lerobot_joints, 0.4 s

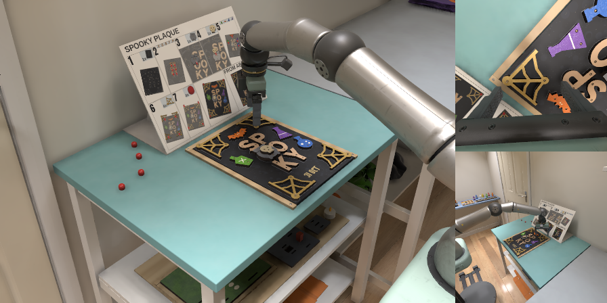R joints 10 68 -21 43 21 72 107, 722 -218 851, 0 0 -100, -74 67 0, 98. Torso joints 491. Base. Camera -39 721 1537, 56 -61 -56, -74 -67 -1
{"j1.pos": 10.1, "j2.pos": 67.7, "j3.pos": -21.4, "j4.pos": 43.2, "j5.pos": 20.6, "j6.pos": 71.7, "j7.pos": 106.6, "grip.pos": 89, "t1.pos": 491.0, "forward.pos": 0.0, "left.pos": 0.0, "turn_left.pos": 0.0}

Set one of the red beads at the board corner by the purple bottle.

{"j1.pos": 1.2, "j2.pos": 60.6, "j3.pos": -18.0, "j4.pos": 55.2, "j5.pos": 13.8, "j6.pos": 66.1, "j7.pos": 86.7, "grip.pos": 53, "t1.pos": 491.0, "forward.pos": 0.0, "left.pos": 0.0, "turn_left.pos": 0.0}
